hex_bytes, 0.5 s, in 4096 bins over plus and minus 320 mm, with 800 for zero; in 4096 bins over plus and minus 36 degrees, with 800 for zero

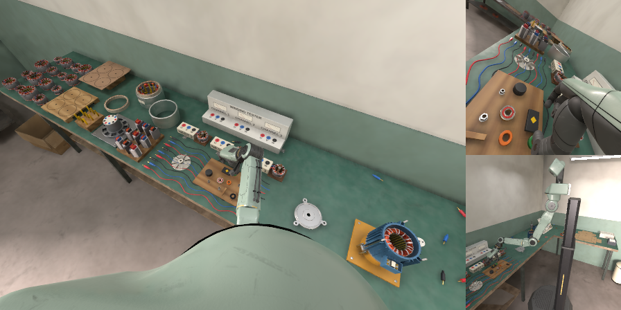R -22 881 558, -1 100 2, -67 -2 74, 36, tips 20 18 137, 20 94 138, 8 52 89, -13 48 79. Base. Head 19 54. Camera 923, 0 81 58, 100 0 0

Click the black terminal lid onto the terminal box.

8467F988F800800800B06800800800800800800800800800800800800800800800800800
